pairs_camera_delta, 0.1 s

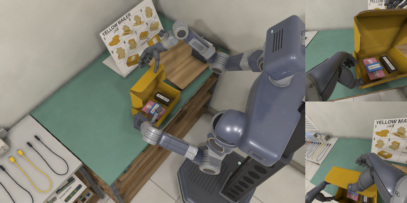R -23 -165 1269, -25 95 21, -79 -32 53, 75, tips 15 2 124, 21 92 125, 4 92 125, -13 93 121, -27 91 108. L -24 86 1321, 33 4 94, 86 40 -32, 50, tips 15 -14 124, 21 -79 125, 4 -79 125, -12 -80 122, -27 -82 109. Base. Camera 2039, 0 -53 -85

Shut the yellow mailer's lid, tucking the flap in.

R: position x=+2 y=+10 z=+9 rotation rx=+0.5 ry=+0.2 rz=-0.7 grip=-1 thumb thumb_x=+0 thumb_y=+0 thumb_z=+0 little little_x=-1 little_y=+3 little_z=-1 | L: position x=+2 y=+4 z=+9 rotation rx=-1.3 ry=+1.4 rz=-0.4 grip=+5 thumb thumb_x=+0 thumb_y=+0 thumb_z=+0 index index_x=-2 index_y=-9 index_z=+0 middle middle_x=+0 middle_y=+0 middle_z=+0 ring ring_x=+0 ring_y=+0 ring_z=-1 little little_x=+0 little_y=+0 little_z=+0 | base forward=+0 left=+0 turn_left=+0.0
